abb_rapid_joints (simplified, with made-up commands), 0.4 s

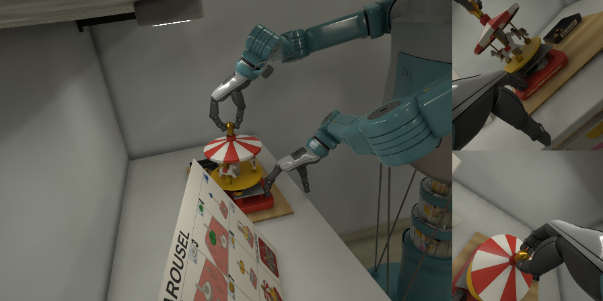R joints 81 20 -72 90 40 -91 70, 584 -81 1043, 1 0 -100, 99 -15 1, 19, tips 14 29 124, 24 63 125, 6 62 125. L joints 70 3 -109 93 17 -87 110, 447 -39 836, 16 1 -99, -98 -6 -17, 96, tips 15 12 123, 24 -106 124, 6 -107 125. Torso joints 346. Base. Camera 624 678 1338, -3 -90 -44, -99 9 -13
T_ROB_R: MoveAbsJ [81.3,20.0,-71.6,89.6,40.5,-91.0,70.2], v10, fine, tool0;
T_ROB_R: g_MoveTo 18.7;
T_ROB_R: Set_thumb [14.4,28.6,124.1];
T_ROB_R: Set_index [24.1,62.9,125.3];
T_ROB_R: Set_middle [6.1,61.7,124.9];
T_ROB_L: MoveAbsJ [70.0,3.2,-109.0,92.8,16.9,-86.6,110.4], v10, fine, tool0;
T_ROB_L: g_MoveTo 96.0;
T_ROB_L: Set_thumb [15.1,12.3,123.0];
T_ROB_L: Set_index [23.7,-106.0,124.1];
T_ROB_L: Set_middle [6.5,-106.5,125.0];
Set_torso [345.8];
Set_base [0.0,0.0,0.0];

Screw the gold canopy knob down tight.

T_ROB_R: MoveAbsJ [86.5,7.3,-77.4,73.2,41.1,-109.1,101.5], v200, fine, tool0;
T_ROB_R: g_MoveTo 3.8;
T_ROB_R: Set_thumb [17.2,39.6,121.2];
T_ROB_R: Set_index [22.9,57.0,123.6];
T_ROB_R: Set_middle [6.0,57.9,123.6];
T_ROB_L: MoveAbsJ [69.8,3.2,-108.9,92.4,17.5,-85.9,110.1], v10, fine, tool0;
T_ROB_L: g_MoveTo 95.8;
T_ROB_L: Set_thumb [15.2,11.6,123.4];
T_ROB_L: Set_index [23.7,-106.2,124.5];
T_ROB_L: Set_middle [6.7,-102.4,125.9];
Set_base [0.0,0.1,0.0];
